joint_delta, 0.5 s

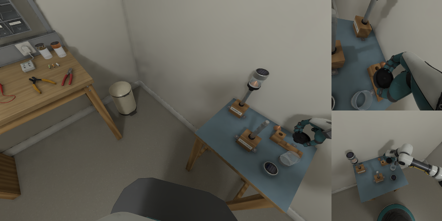R joints 4 63 104 59 -61 7, 474 -476 890, 0 -1 -100, 99 10 0, 49, tips 15 15 125, 23 79 125, 6 78 125, -10 43 56, -22 41 51. Torso joints 318. Base. Camera 93 12 1411, 60 15 -79, 23 -97 -2

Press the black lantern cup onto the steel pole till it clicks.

R613420656462289561485t504545484i498476495m499477493r500500500l500500500 B500500500
